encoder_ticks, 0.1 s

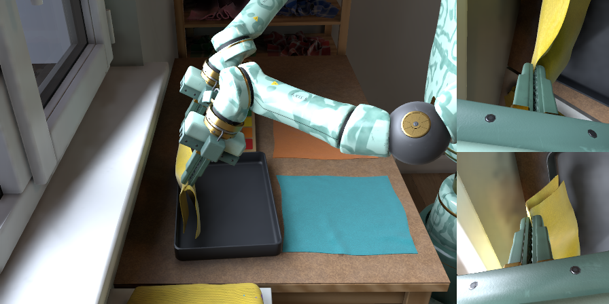R joints 90 9 -117 60 -125 56 -38, 659 -90 158, 51 0 -86, -86 1 -51, 2. L joints 59 10 -53 62 51 -86 -25, 656 109 156, 50 0 -87, -87 1 -50, 3. Torso joints 395. Base. Camera 616 889 715, -4 -84 -54, -100 6 -3
3072,2156,722,2725,623,2680,1618,2,2720,2156,1448,2755,2631,1066,1764,3,395,0,0,2048

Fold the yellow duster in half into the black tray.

3073,2158,720,2732,618,2681,1626,2,2716,2159,1448,2762,2629,1065,1766,5,395,0,0,2048
